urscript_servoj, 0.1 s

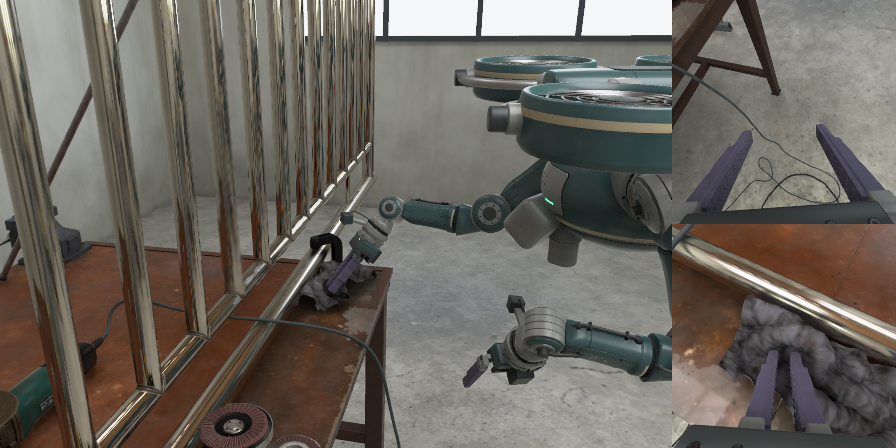R joints 41 -1 24 54 9 -61 139, 543 -228 772, 60 18 -78, 29 -96 0, 15. L joints -22 5 0 125 39 -87 110, 218 78 744, 19 -58 -79, -97 -25 -5, 80. Torso joints 513. Camera 397 1006 1379, 10 -93 -34, -99 -11 -1
servoj([0.7119, -0.0139, 0.4165, 0.9420, 0.1504, -1.0708, 2.4202]) # right
rq_move(208) # right
servoj([-0.3914, 0.0907, -0.0065, 2.1807, 0.6865, -1.5211, 1.9143]) # left
rq_move(0) # left
set_torso([0.513])

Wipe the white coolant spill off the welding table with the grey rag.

servoj([0.6065, -0.0519, 0.3706, 1.3069, 0.1436, -1.3163, 2.4973]) # right
rq_move(99) # right
